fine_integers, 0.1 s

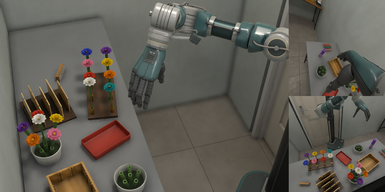R 444 -443 413, 0 0 -100, 100 0 0, 96, tips 15 -12 123, 21 106 124, 4 106 125, -13 107 122, -28 104 102. Base. Camera 1273 -32 1318, -63 -33 -71, -47 89 0
44395,-44261,41333,-22197,-22187,-18,9600,1494,-1203,12307,2111,10564,12424,394,10632,12533,-1255,10667,12163,-2815,10435,10223,0,0,0

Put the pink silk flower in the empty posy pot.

43877,-45198,41065,-22347,-22143,25,9600,1494,-1003,12407,2111,10364,12524,395,10432,12533,-1255,10467,12163,-2815,10335,10323,0,7,3
